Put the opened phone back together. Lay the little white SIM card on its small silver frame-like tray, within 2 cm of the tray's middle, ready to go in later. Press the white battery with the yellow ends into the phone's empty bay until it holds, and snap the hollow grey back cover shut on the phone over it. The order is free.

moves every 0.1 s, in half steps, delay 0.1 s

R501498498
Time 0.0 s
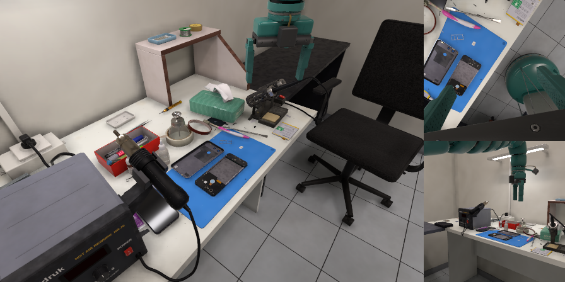C539 R536560378500600500600500510110e585499354

R496500499500506500500
R490502499500514500500
R480504498500526500500
R469506498500540500500e465492492
R463508498502548501500e455508489
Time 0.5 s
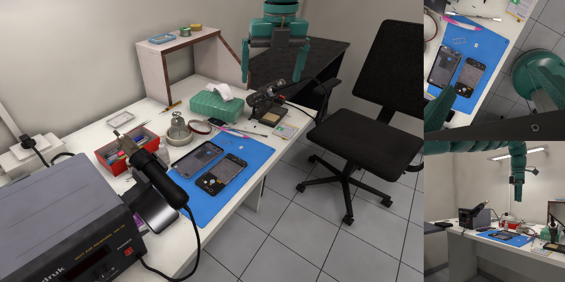C539 R533561378500600499600500495110e582498354

R461510497502550501500e452504486
R467510499502542501500
R477504500502530501500
R488502499502518501500
hold
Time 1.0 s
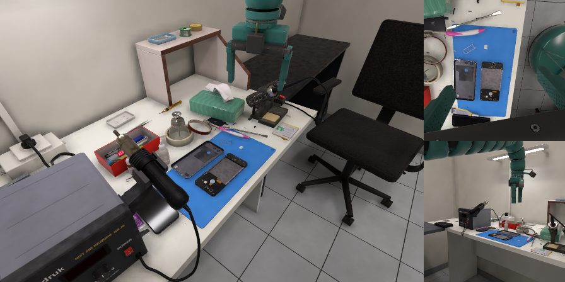C539 R525563378500600500591500460110e572497350

hold
R502498499500500500500
hold
R501500498
R501508498e498510499
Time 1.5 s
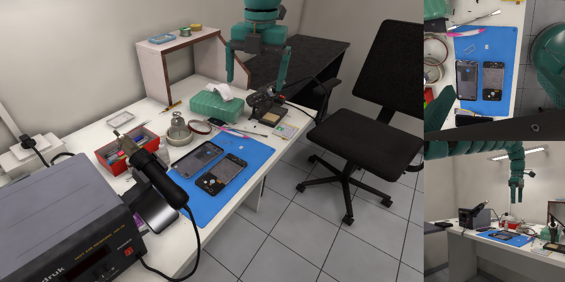C539 R524563378500600500591500458110e572497350

R501522496e498524499
R501536496e500540500
R501548498e499550502
R502554499e499552502
R502552499e499550502
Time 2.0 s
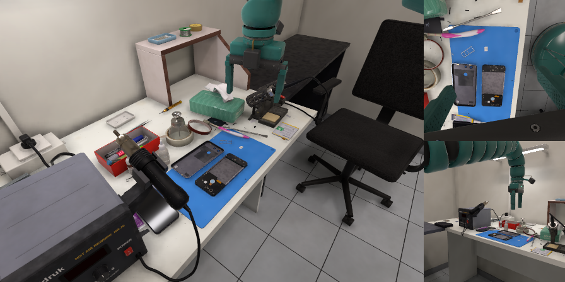C539 R524574378500600500591500458110e571507350

R502548499e499548502
R501544498e500546500
R501542498e500546500
R501544496e500548500
R501540496e498546499
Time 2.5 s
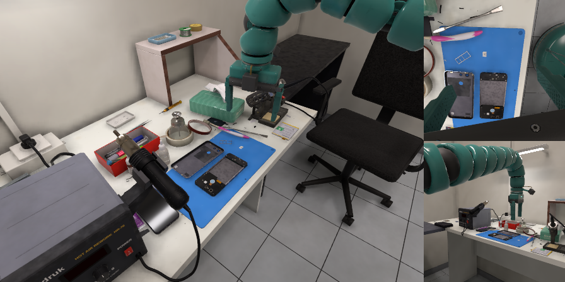C539 R524585378500600500591500458110e572517350

R501528498e498538499
R501512498
hold
hold
hold
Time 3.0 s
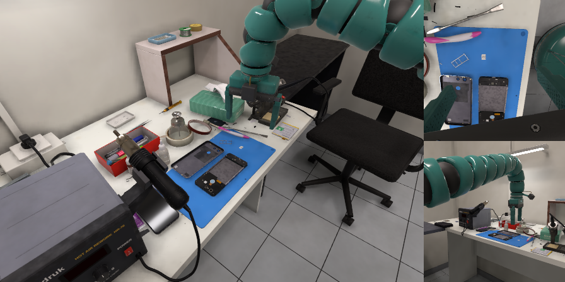C539 R524590378500600500591500458110e572524350

hold
R502512499
R502524501
R502536501e504542507
R502542501e504552507
R502540501e505540505
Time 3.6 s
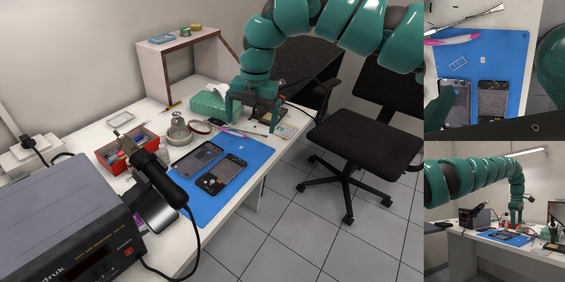C539 R525595378500600500591500458110e572528351

R502530499e503524503
R502516499e499514504
hold
hold
R501500498
